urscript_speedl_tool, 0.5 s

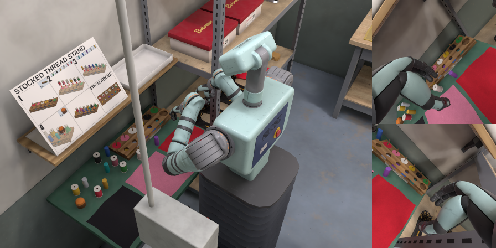R 56 1265 1434, 0 100 0, -79 0 62, 46, tips 12 10 104, 18 68 105, 3 69 105. L -57 1265 1290, 0 100 0, 79 0 -62, 46, tips 12 -10 105, 18 -68 105, 4 -69 105. Base. Camera 1544, -2 71 71, 100 2 0

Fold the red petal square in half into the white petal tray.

speedl(in_tool([-0.004, 0.018, 0.088, 0.00, 0.00, -0.02]), a=5) # right
rq_move(105) # right
set_thumb([0.002, -0.002, 0.000]) # right
set_index([0.000, 0.003, 0.000]) # right
set_middle([0.000, 0.000, 0.000]) # right
speedl(in_tool([0.004, -0.014, 0.087, 0.00, 0.00, -0.02]), a=5) # left
rq_move(106) # left
set_thumb([0.000, 0.000, 0.000]) # left
set_index([0.000, 0.000, 0.000]) # left
set_middle([0.000, 0.000, 0.000]) # left
set_base([0.000, 0.000, 0.000])
